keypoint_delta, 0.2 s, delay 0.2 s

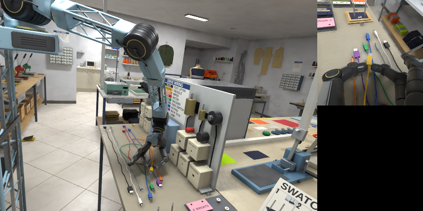R 21 509 790, -10 71 -70, -99 -14 0, 6, tips 0 -19 160, 30 94 176, 0 11 161, -30 105 172. Base. Camera 565, 3 24 97, 99 -11 0

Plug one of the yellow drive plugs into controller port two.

R495497504504497498517499496t500520486i500500500m500470479r500502499 B500500500
